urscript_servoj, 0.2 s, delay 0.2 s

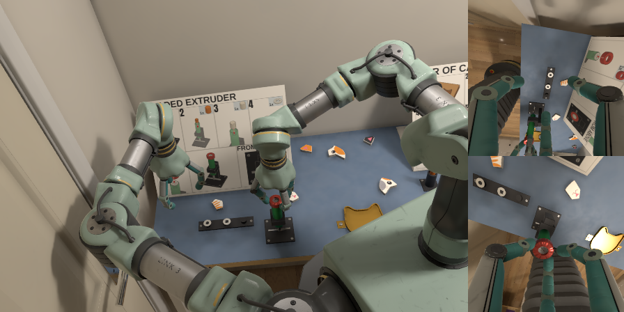R joints 95 6 -110 93 -111 84 4, 471 32 157, 1 0 -100, -55 -83 -1, 32, tips 0 -27 146, 14 21 143, -14 13 146. L joints 85 35 -83 76 -132 113 18, 595 243 209, 0 -1 -100, 97 25 0, 79, tips 0 48 147, 41 -24 147, -41 -24 147. Torso joints 457. Base. Camera -168 318 1079, 66 -20 -73, -43 -89 -14
servoj([1.6619, 0.1125, -1.9114, 1.6162, -1.9306, 1.4623, 0.0732]) # right
rq_move(198) # right
set_thumb([0.000, -0.027, 0.146]) # right
set_index([0.014, 0.021, 0.143]) # right
set_middle([-0.014, 0.013, 0.146]) # right
servoj([1.4816, 0.6066, -1.4470, 1.3218, -2.3101, 1.9737, 0.3091]) # left
rq_move(112) # left
set_thumb([0.000, 0.048, 0.147]) # left
set_index([0.041, -0.024, 0.147]) # left
set_middle([-0.041, -0.024, 0.147]) # left
set_torso([0.457])
set_base([0.000, 0.000, 0.0000])

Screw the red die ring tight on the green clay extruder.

servoj([1.7127, 0.1022, -1.9878, 1.6198, -1.8274, 1.3589, -0.9544]) # right
rq_move(210) # right
set_thumb([0.000, -0.016, 0.141]) # right
set_middle([-0.019, 0.012, 0.147]) # right
servoj([1.4823, 0.6036, -1.4478, 1.3194, -2.3107, 1.9746, 0.3094]) # left
rq_move(113) # left
set_base([0.000, 0.000, -0.0004])
